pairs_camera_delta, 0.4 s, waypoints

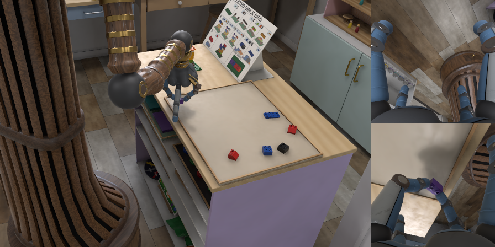R -23 -109 1651, -3 67 75, -99 -12 7, 25, tips 0 -23 178, 129 0 170, 0 22 178, -129 0 170. L -734 -250 2089, -5 78 62, 86 -28 43, 195, tips 0 110 179, 110 0 179, 0 -110 179, -110 0 179. Base. Camera 1787, 5 -78 -62

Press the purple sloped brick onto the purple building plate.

R: position x=+2 y=-81 z=+41 rotation rx=-1.4 ry=+17.0 rz=+13.6 grip=-15 thumb thumb_x=+0 thumb_y=+24 thumb_z=-15 index index_x=-12 index_y=+0 index_z=+7 middle middle_x=+0 middle_y=-35 middle_z=-24 ring ring_x=+10 ring_y=+0 ring_z=+5 | L: position x=+0 y=+0 z=+0 | base forward=+0 left=+0 turn_left=+0.0
